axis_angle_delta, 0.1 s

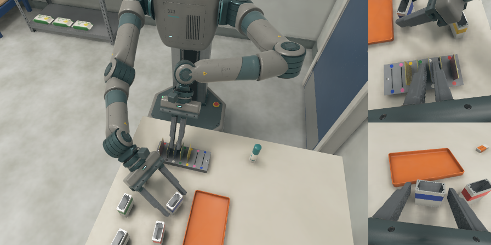R 909 115 43, 37 74 -57, 90 -45 0, 76. L 720 81 80, 53 -3 -85, -6 -100 0, 14. Camera 1190 201 859, -59 -11 -80, -19 98 0

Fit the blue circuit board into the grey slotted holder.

right position: 0.0 0.0 0.0; gripper: 7.7
left position: -0.1 -0.1 0.0; rotation: 0.54 -0.76 -0.36 0.1
